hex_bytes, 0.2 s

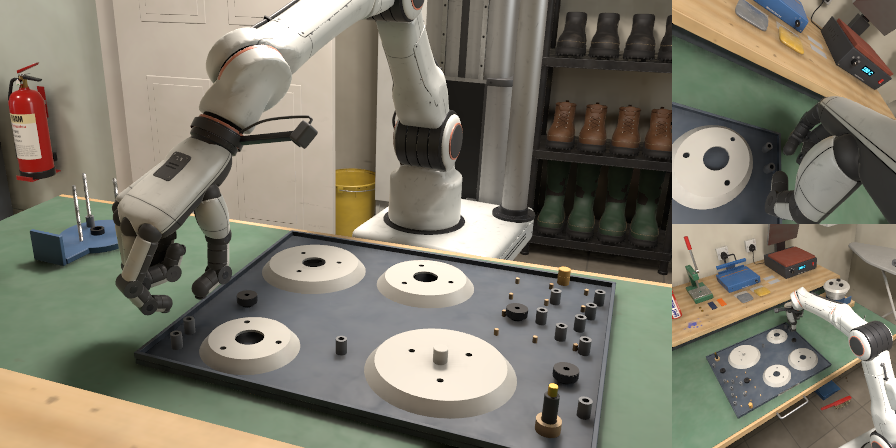R -185 395 748, 0 100 0, -70 0 -71, 15, tips 25 41 155, 25 93 156, 9 62 105, -14 57 94, -30 55 84. Base. Camera 1263, 0 36 93, 100 0 0

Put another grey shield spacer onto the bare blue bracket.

8267FB898800800800EFB7F483F8008007CE80E800800800800800800800800800800800800
